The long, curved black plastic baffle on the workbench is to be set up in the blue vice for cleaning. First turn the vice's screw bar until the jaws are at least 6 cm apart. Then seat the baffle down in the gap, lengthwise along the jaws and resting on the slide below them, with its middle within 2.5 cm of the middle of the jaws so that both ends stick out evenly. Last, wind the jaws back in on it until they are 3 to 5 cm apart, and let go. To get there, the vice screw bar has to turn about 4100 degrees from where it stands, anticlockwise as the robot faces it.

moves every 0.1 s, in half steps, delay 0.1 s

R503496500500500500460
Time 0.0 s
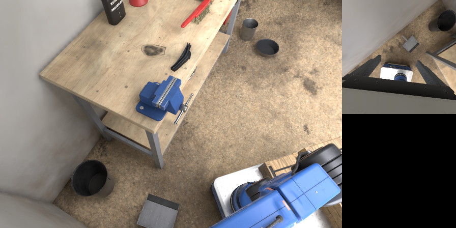C562 R481705226500600501471500596128

R506486516500502506460
R512468540498506515460
R521452569497508524500
R527450591498508525460
R530454601497508524460
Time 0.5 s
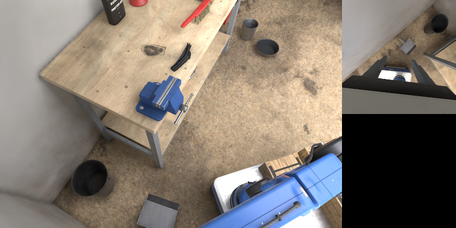C562 R484698238488599499475498597088

R531458606499508523460
R533458607499508523460
R533460607500508521500
R534460609499508520460
R533462607499508520460
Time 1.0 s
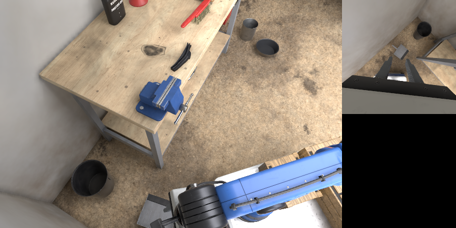C562 R491689265470595497482497598019

R534462609499508520482
R534464609502508520500
R533466607502508520500
R533466601500508518500
R530468598499508517500
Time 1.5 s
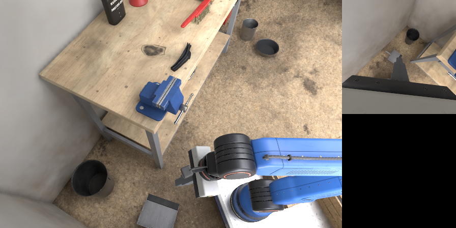C562 R500680294453588498489497599000

R529470594500508516500
R528472590500506516500
R527474585500506516500
R526476584500506516500
R524478582502508514500
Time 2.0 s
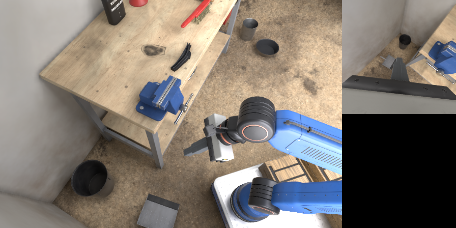C562 R506674314442581498494498600000

R524478582502508514500
R523478581500506516500
R523480581500506516500
R523482581500508516500
R526482581499508517500
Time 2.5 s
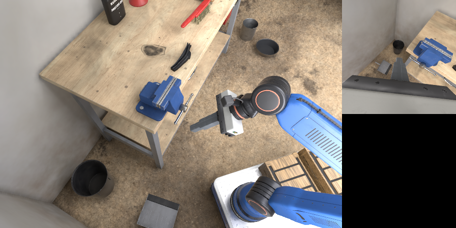C562 R512670334431573501500498600000

R523490581499508520500
R522500579499510523500
R516504561499508520500
R509502532
hold
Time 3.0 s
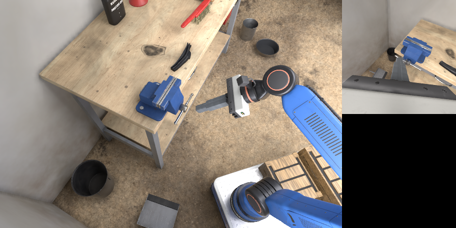C562 R517670350421561504505500600000

hold
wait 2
R503496500
R504494499
hold
hold
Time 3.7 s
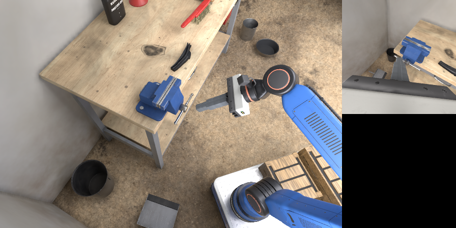C562 R517670350421562505506500600000

hold
R477514504
R453530510
R437542513
R441540512
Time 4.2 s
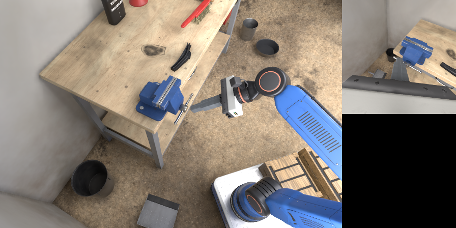C562 R507676352422562504506500600000

R447548509
R457554503
R470560489
R483560480
R495562486
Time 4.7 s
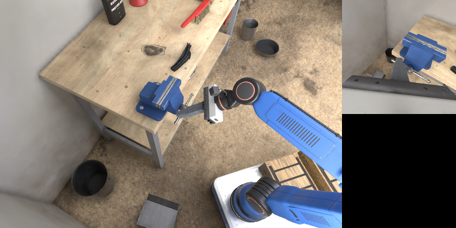C562 R499689351421562505506499600000

R504570499
R518576524
R531570550
R546546580
R555510596
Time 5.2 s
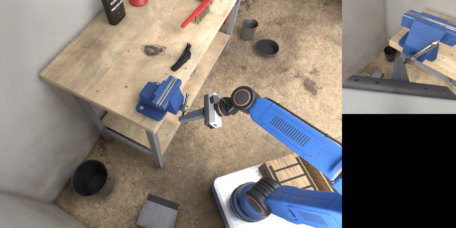C562 R505705361421561504505500600000

R552460593
R542420578
R517392538
R495384494
R472402444
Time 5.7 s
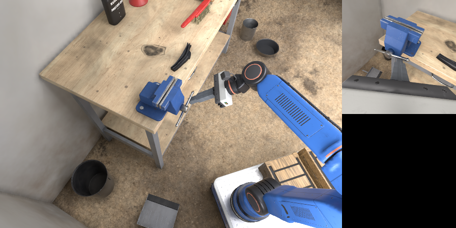C562 R511689371422562504505500600000

R460426415
R454476399
R458520401
R469554429
R482566458
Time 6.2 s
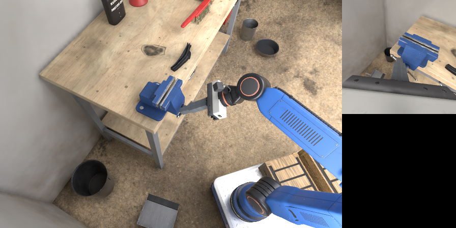C562 R501686352422562506506498600000

R492572485
R502576506
R519574537
R534566563
R548534588
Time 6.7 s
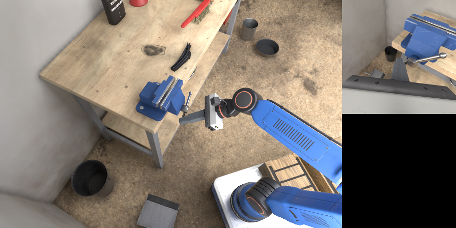C562 R504704356421561505505499600000

R553494600
R547442590
R534408566
R508388522
R486388478
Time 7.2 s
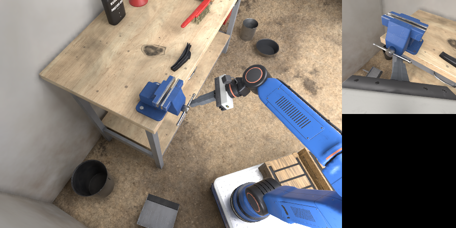C562 R512689370422562503505500600000

R465410432
R454440408
R454496399
R462534411
R474562440
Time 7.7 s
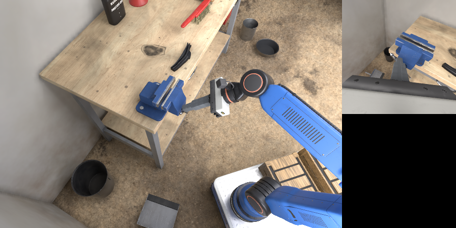C562 R503685353422562506506499600000

R485568468
R498574494
R508574515
R527570549
R542558575
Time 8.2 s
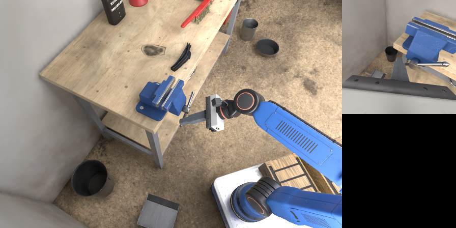C562 R504702352421561505505499600000

R553520597
R552474598
R543426582
R525398553
R498388504
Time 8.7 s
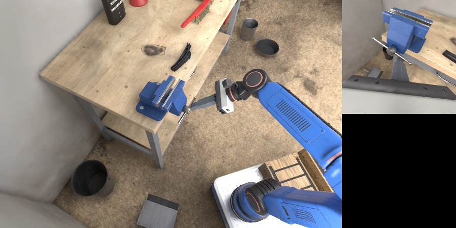C562 R514694370421562503504500600000

R479394460
R461424420
R451458399
R457512402498500504500
R467540423
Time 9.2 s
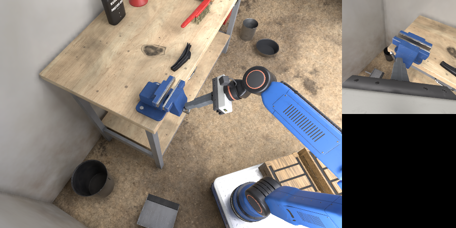C562 R505683354422562506506499600000

R482538458
R490518480
hold
hold
R503496500
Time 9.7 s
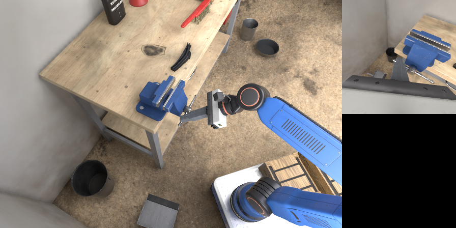C562 R502688348422562505506500600000

hold
hold
R503494500
hold
hold
R503496500
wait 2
R502526496
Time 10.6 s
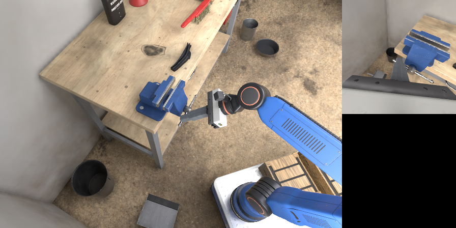C562 R503688349421562505506500600000

R502554496
R509574508
R517576528
R532566557
R545548585
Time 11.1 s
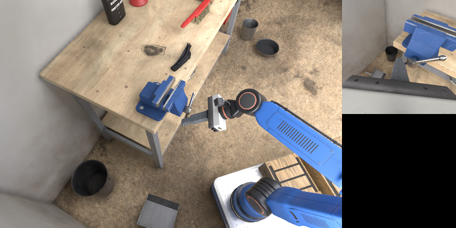C562 R506702353421561505506500600000

R553504600
R552458596
R535416570
R515392535
R488388484
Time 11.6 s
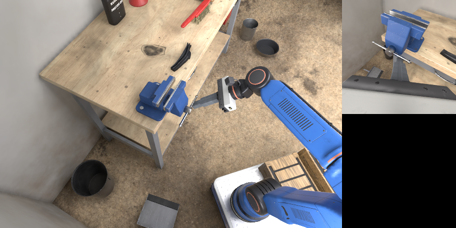C562 R515690369422563503504501600000

R471402446
R455438412
R451484399
R459528408
R472554434
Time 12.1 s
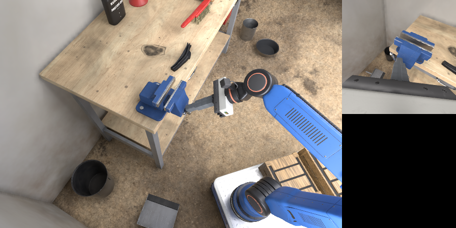C562 R506683352422562506507499600000

R485570465
R494576487
R508580512
R520578538
R537562569
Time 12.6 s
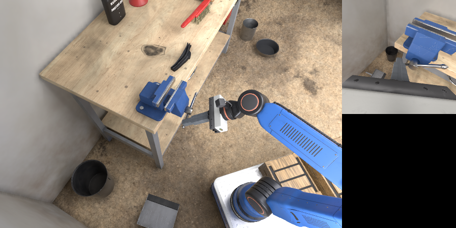C562 R506701351421561505506499600000

R549532593
R553484600
R548442591
R529406560
R506388522
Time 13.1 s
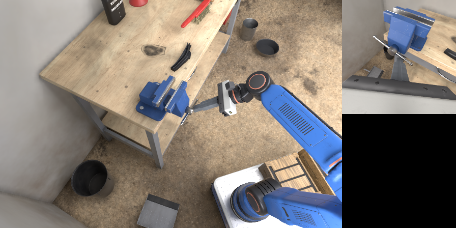C562 R517695368421562502504501600000

R481394469
R465412432
R452454406
R453502398
R464540417
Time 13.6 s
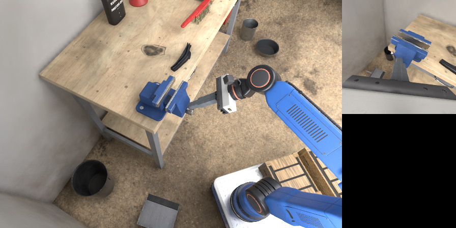C562 R508682354422563506507499600000

R477560446
R490572477
R498578494
R511580522
R526574551
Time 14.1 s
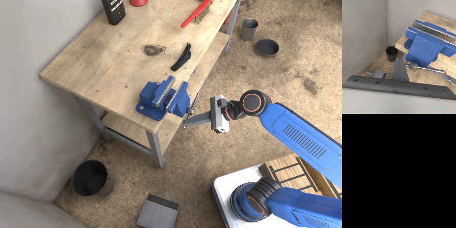C562 R507698348421561505506499600000

R543552579
R552516598
R552466596
R543426582
R520398544
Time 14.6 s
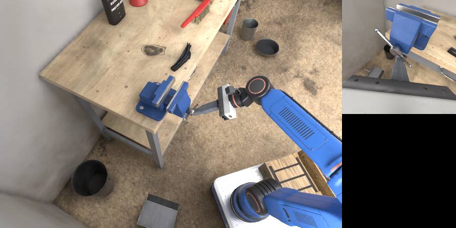C562 R518696368421562503504501600000

R496386501
R473400451
R457422421
R454474402
R458520404
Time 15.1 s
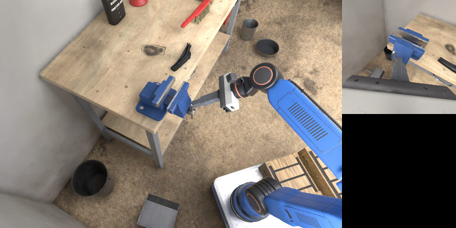C562 R511681356423563506507499600000

R468552427
R482564458
R492572485
R504576505
R519576534
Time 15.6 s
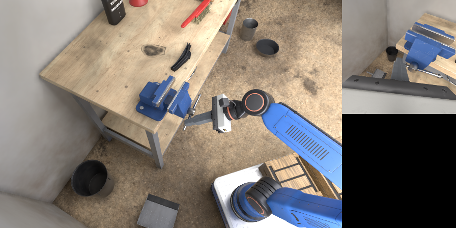C562 R508698347421561505506499600000

R534568563
R547540590
R552508598
R539492575
hold
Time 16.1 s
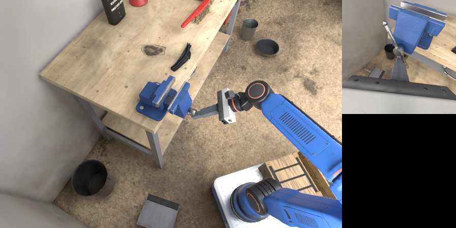C562 R517704364421561503505500600000

hold
R503494500
hold
hold
hold
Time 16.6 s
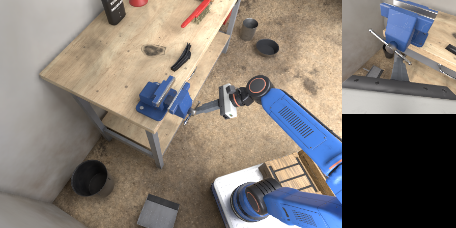C562 R517704365421562504506500600000

R502496496
hold
hold
hold
R513454518
R521410530
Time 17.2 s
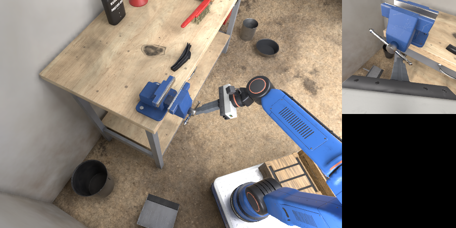C562 R518700366422562504506501600000

R509382511
R490384477
R466410434
R454438408
R454494399
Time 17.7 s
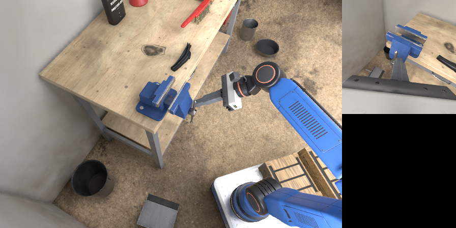C562 R514681358423563506507499600000

R462534408
R473564439
R487570467
R496576493
R506576513
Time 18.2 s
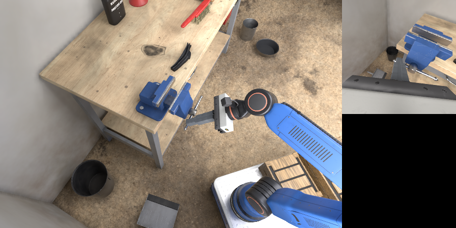C562 R508694345421562506506499600000

R524572546
R541562574
R552524596
R552482598
R544432584
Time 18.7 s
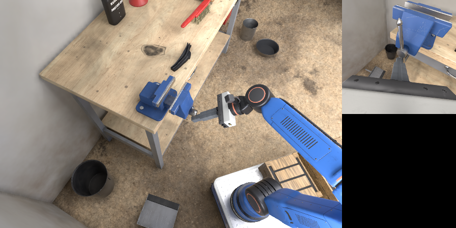C562 R517703360421561503504501600000

R528400556
R499388508
R480394465
R460420424
R450454403
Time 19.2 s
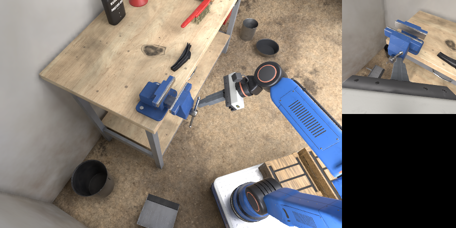C562 R517682360423564504506500600000

R455510404
R466544418
R478566450
R489572475
R501576502
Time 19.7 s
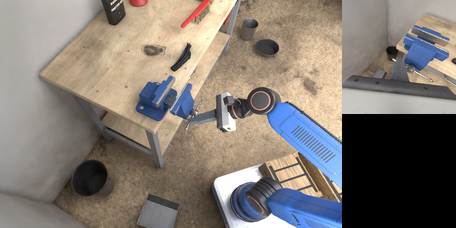C562 R509694345421562506506499600000

R513576524
R530566556
R544550584
R553508600
R550462597
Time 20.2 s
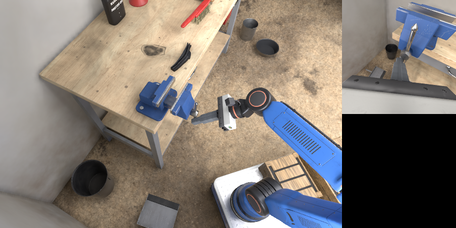C562 R518703359421561503504501600000

R538418573
R517392541
R491388489
R471400448
R455434415
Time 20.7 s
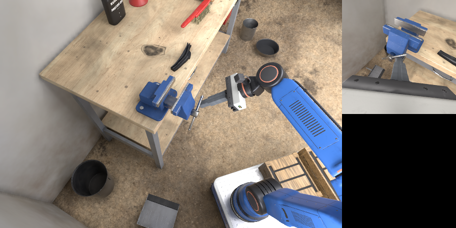C562 R518682360423563504506500600000

R453478398
R459526408
R471552430
R484570464
R492574485
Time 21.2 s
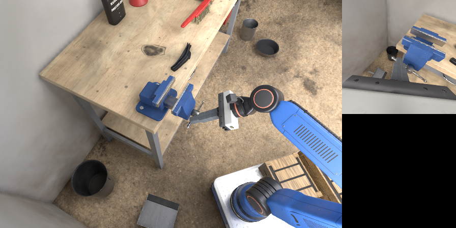C562 R511690344422562506507499600000

R506578513
R519576537
R535562565
R548536588
R552490598
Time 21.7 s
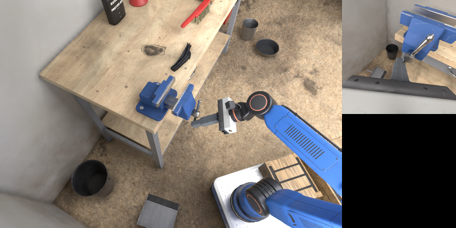C562 R518705356421561503505501600000

R549448593
R531410563
R511388528
R483390475
R466406437
